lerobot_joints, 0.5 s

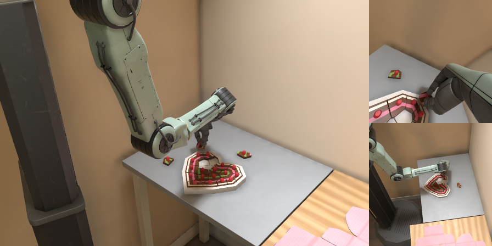R joints -25 8 83 35 -77 -70, 452 312 881, 0 1 -100, -3 100 1, 1, tips 20 41 148, 22 69 150, 8 54 76, -14 52 68. Torso joints 823. Camera -115 -803 1719, 35 78 -52, 90 -43 -4
{"j1.pos": -25.4, "j2.pos": 8.2, "j3.pos": 82.9, "j4.pos": 35.1, "j5.pos": -76.7, "j6.pos": -70.4, "grip.pos": 1, "thumb_x.pos": 19.5, "thumb_y.pos": 41.5, "thumb_z.pos": 148.2, "index_x.pos": 21.6, "index_y.pos": 68.7, "index_z.pos": 149.8, "middle_x.pos": 8.0, "middle_y.pos": 54.0, "middle_z.pos": 75.6, "ring_x.pos": -14.2, "ring_y.pos": 51.9, "ring_z.pos": 67.8, "t1.pos": 822.6}

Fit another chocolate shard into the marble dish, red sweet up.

{"j1.pos": -17.7, "j2.pos": 15.0, "j3.pos": 72.5, "j4.pos": 36.5, "j5.pos": -92.8, "j6.pos": -97.7, "grip.pos": 0, "thumb_x.pos": 20.4, "thumb_y.pos": 49.6, "thumb_z.pos": 145.9, "index_x.pos": 23.1, "index_y.pos": 60.2, "index_z.pos": 146.8, "middle_x.pos": 8.0, "middle_y.pos": 53.4, "middle_z.pos": 76.2, "ring_x.pos": -13.7, "ring_y.pos": 51.3, "ring_z.pos": 68.0, "t1.pos": 822.6}
